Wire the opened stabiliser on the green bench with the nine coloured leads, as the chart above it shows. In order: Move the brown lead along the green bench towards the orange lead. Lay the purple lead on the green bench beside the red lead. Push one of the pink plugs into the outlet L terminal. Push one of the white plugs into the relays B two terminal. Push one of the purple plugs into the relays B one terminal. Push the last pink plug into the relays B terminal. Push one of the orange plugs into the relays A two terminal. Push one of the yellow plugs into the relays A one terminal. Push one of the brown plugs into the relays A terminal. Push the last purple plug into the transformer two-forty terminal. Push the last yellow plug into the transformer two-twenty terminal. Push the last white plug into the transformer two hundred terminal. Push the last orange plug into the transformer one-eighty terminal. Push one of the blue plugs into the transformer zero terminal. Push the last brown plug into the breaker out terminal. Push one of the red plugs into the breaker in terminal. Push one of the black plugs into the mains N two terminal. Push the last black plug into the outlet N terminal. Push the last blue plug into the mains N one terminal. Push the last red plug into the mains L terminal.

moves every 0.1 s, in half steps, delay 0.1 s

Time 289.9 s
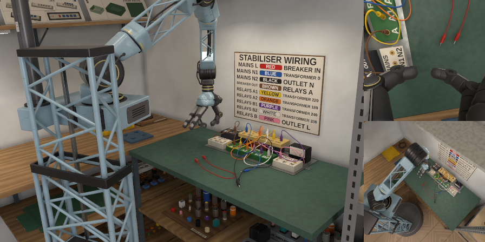C517 R528629654497599490415492448025t500475658i530625657m500523660r470625657e521469590

R482526441536530520500
R481532439539532521500
R480540437539532518500
R478554436535528513500
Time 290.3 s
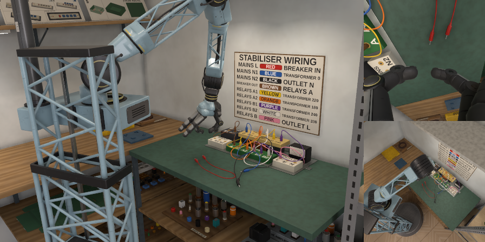C517 R523636641483596520406490468025t500475658i530625657m500523660r470625657e534473561

R479566443527522509500
R484568462516512505500
R491554479
R497530492
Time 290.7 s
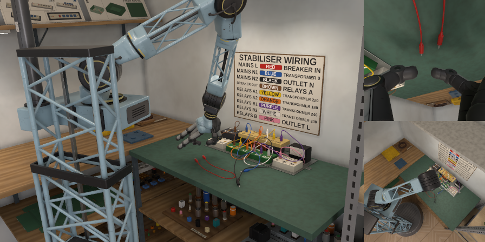C517 R520647632481591537403489479025t500475658i530625657m500523660r470625657e540482552

hold
hold
hold
R502526499500496500500
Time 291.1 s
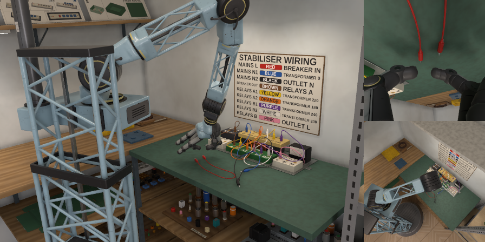C517 R520650631481591538403489479025t500475658i530625657m500523660r470625657e542485553

R504552499500494500500
R504554499
R502538499
R499522498
